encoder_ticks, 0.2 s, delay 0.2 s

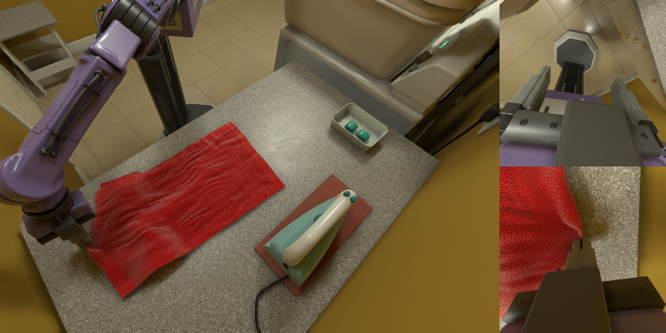R joints 152 68 -105 46 68 -72 -47, -1 -894 35, -3 -25 -97, -70 -68 20, 2. L joints 140 13 85 87 96 122 -147, 358 -29 310, 0 0 -100, 0 -100 0, 94. Torso joints 721. Camera 351 -990 586, 2 49 -87, 100 5 5
3774,2825,857,2566,2818,1229,1508,2,3641,2199,3013,3041,3142,3440,380,94,721

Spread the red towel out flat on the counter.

3781,2864,814,2529,2852,1282,1475,0,3640,2199,3013,3043,3142,3440,381,94,721
